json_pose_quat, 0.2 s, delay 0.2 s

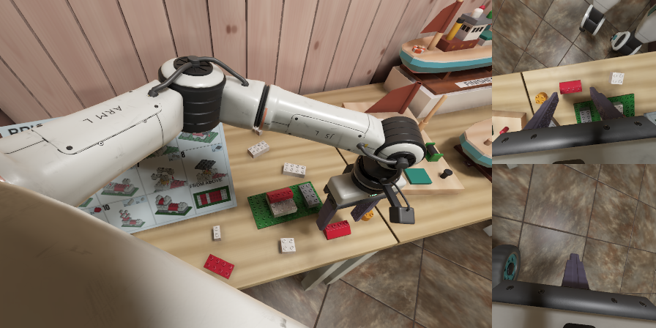R 73 -423 333, 19 -27 -94, -5 -96 26, 0. L 439 -67 801, 0 1 -100, -63 78 1, 80. Base. Head 25 52. Camera 138 32 1305, 56 26 -79, 42 -91 0
{"right": {"position": [0.073, -0.423, 0.333], "rotation": [0.134, 0.986, -0.012, 0.098], "gripper": 0.000}, "left": {"position": [0.439, -0.067, 0.801], "rotation": [0.000, 0.335, -0.942, -0.003], "gripper": 0.080}, "base": [0.000, 0.000, 0.000], "head": [0.437, 0.907]}

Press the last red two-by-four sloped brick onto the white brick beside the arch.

{"left": {"position": [0.437, -0.080, 0.792], "rotation": [-0.001, 0.334, -0.942, 0.000]}}
